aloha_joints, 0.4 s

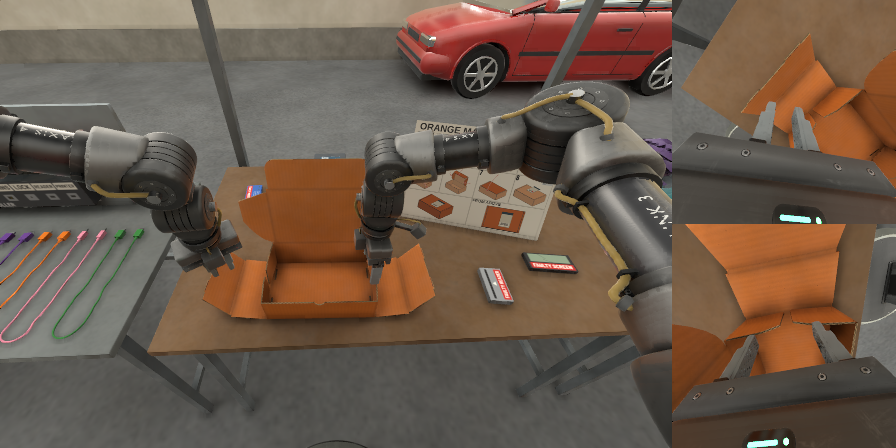R joints 99 16 -112 98 -70 5 82, 519 -129 90, 2 0 -100, -100 1 -2, 76. L joints 111 25 -123 115 -62 -3 23, 514 210 129, 19 4 -98, 44 -90 5, 24. Torso joints 699. Base. Camera 128 -6 618, 71 -7 -70, -9 -100 0
[1.942, 0.434, -2.150, 1.999, -1.089, -0.050, 0.394, 0.22, 1.728, 0.282, -1.952, 1.712, -1.217, 0.087, 1.429, 0.69, 0.699, 0.000, 0.000, 0.000]

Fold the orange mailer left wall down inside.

[1.910, 0.569, -2.200, 2.028, -1.102, -0.263, -0.188, 0.22, 1.709, 0.278, -1.962, 1.675, -1.205, 0.102, 1.396, 0.70, 0.698, 0.000, 0.000, 0.000]
